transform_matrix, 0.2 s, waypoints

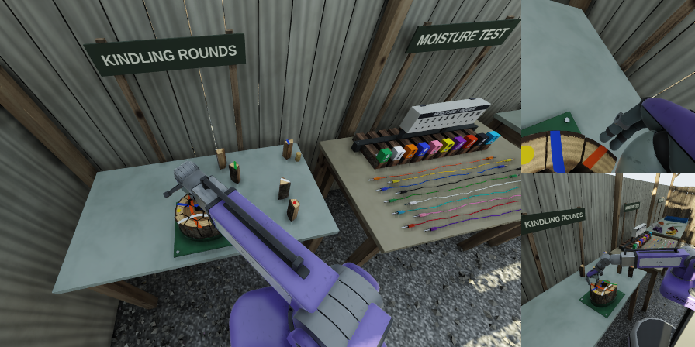R 586 343 141, -8 -8 -99, 90 42 -11, 37, tips 15 24 121, 24 76 123, 6 76 123, -8 32 78, -18 32 70. Base. Head -12 50. Camera 32 157 874, 63 -14 -77, -21 -98 0
matrix: -0.427 0.901 -0.082 0.586 0.904 0.421 -0.080 0.343 -0.037 -0.108 -0.993 0.141; gripper: 0.037; thumb: 0.015 0.024 0.121; index: 0.024 0.076 0.123; middle: 0.006 0.076 0.123; ring: -0.008 0.032 0.078; little: -0.018 0.032 0.070
base: 0.000 0.000 0.000
head: -0.211 0.873

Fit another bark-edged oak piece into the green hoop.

matrix: -0.429 0.900 -0.082 0.584 0.902 0.423 -0.082 0.341 -0.039 -0.109 -0.993 0.153; gripper: 0.056; thumb: 0.011 0.004 0.122; middle: 0.006 0.077 0.123
